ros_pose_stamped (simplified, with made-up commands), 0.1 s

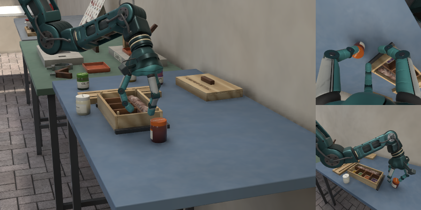R 311 -424 94, 0 1 -100, 1 100 1, 55, tips 0 -36 152, 31 18 153, -31 18 152. Base. Camera -299 -1626 491, 46 84 -28, 88 -48 -2
pose: {position: {x: 0.3106, y: -0.4235, z: 0.0943}, orientation: {x: -0.003, y: -1.000, z: -0.005, w: 0.002}}
gripper: {position: 0.0553}
thumb: {thumb_x: 0.0000, thumb_y: -0.0363, thumb_z: 0.1522}
index: {index_x: 0.0311, index_y: 0.0179, index_z: 0.1528}
middle: {middle_x: -0.0309, middle_y: 0.0178, middle_z: 0.1523}
base: {forward: 0.0000, left: 0.0000, turn_left: 0.000}

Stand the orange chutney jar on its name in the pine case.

pose: {position: {x: 0.3175, y: -0.4291, z: 0.0894}, orientation: {x: -0.003, y: -1.000, z: -0.002, w: 0.000}}
gripper: {position: 0.0564}
thumb: {thumb_x: 0.0000, thumb_y: -0.0362, thumb_z: 0.1523}
index: {index_x: 0.0317, index_y: 0.0183, index_z: 0.1530}
middle: {middle_x: -0.0312, middle_y: 0.0186, middle_z: 0.1524}
